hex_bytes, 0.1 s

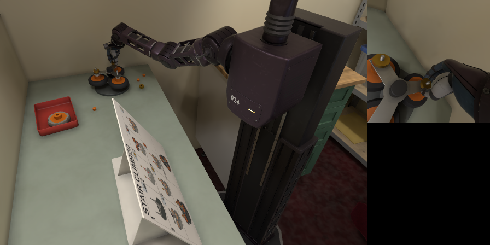R -327 640 1196, 1 100 -1, -63 1 78, 19, tips 11 24 104, 20 56 105, 6 55 104, -8 34 52, -17 33 48. Base. Camera 746, 2 65 76, 100 -2 0

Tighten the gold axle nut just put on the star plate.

7FB7FE8057F67F89AEF56800800800800800800800800800800800800800800800800800800
